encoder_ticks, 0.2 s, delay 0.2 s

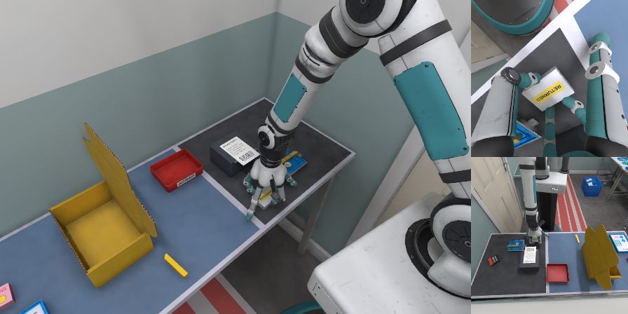R joints -5 43 119 0 18 -4, 493 42 817, 0 0 -100, 99 16 0, 51, tips 0 -36 146, 98 -32 141, 17 26 145, -19 28 145, -100 -32 140. Torso joints 745. Base. Camera 50 453 1582, 58 -39 -71, -52 -85 3
1987,2542,3398,2054,2250,1998,51,0,-36,146,98,-32,141,17,26,145,-19,28,145,-100,-32,140,745,0,0,2048

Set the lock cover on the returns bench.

1987,2543,3397,2054,2249,1997,51,0,-38,146,99,-32,141,19,26,145,-20,28,145,-100,-33,140,745,0,0,2048
